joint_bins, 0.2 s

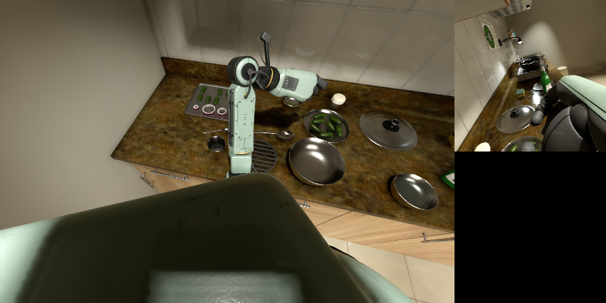R joints -77 37 112 -71 -105 92, 428 498 1140, 66 46 -59, 65 -74 15, 16, tips 22 32 129, 23 81 130, 8 53 89, -14 48 80. Torso joints 560. Base. Head 76 58. Camera 46 67 1526, 13 51 -85, 97 -24 0

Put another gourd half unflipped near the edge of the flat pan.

128 128 128 128 128 128 35 128 128 128 128 128 128 128 128 128 128 128 128 128 133 128 149 128 128
